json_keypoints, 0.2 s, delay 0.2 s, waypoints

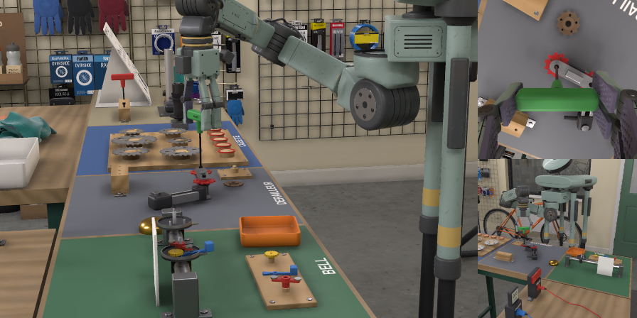R 608 75 151, 0 0 -100, -69 72 0, 73. Base. Camera 309 1680 452, 13 -96 -23, -99 -13 -1
{"arm": {"points": [607.4, 75.4, 271.2, 639.9, 41.5, 151.3, 575.3, 108.9, 151.1]}, "base": [0.0, 0.0, 0.000]}

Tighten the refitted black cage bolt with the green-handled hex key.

{"arm": {"points": [607.8, 75.5, 270.4, 625.3, 37.4, 150.4, 589.8, 113.2, 150.3]}, "base": [-0.1, 0.0, 0.000]}
